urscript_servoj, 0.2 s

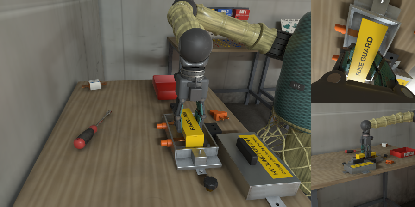R joints 109 21 75 91 -72 -82 -5, 770 46 62, 0 1 -100, -95 32 0, 49. Torso joints 494. Base. Camera 1116 522 409, -40 -80 -44, -90 44 2
servoj([1.9018, 0.3720, 1.3144, 1.5841, -1.2603, -1.4326, -0.0920])
rq_move(144)
set_torso([0.494])
set_base([0.000, 0.000, 0.0000])

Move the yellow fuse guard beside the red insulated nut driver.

servoj([1.9177, 0.3714, 1.3173, 1.5798, -1.2453, -1.4430, -0.0965])
rq_move(169)
set_base([0.000, 0.000, -0.0002])
